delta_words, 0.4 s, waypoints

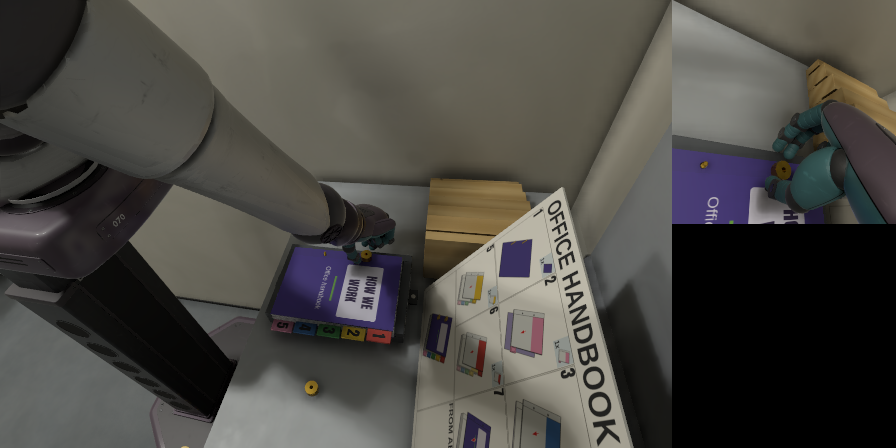R -20 520 420, -2 100 1, 57 1 82, 26, tips 15 26 124, 23 68 125, 7 67 126, -10 41 66, -21 40 59. Base. Camera 586, -10 72 68, 99 13 0

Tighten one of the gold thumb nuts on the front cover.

R right 5 up 3 near 8 ccw 35 tipright 1 open 1t500500500i500500500m500500500r500499500l500499501 B500500500
